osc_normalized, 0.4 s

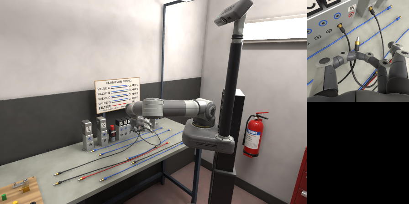R 543 -143 103, 0 -54 -84, -92 -32 21, 0, tips 0 -15 159, 30 94 177, 0 4 161, -30 94 177. Base. Camera 47 1106 720, 29 -92 -27, -95 -30 2

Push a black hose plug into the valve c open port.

[0.102, 0.025, -0.036, -0.029, 0.035, 0.611, 1.00, 0.000, 0.000, 0.000, 0.000, 0.000, 0.000, 0.000, 0.000, 0.000, 0.000, 0.000, 0.000, 0.000, 0.000, 0.000]
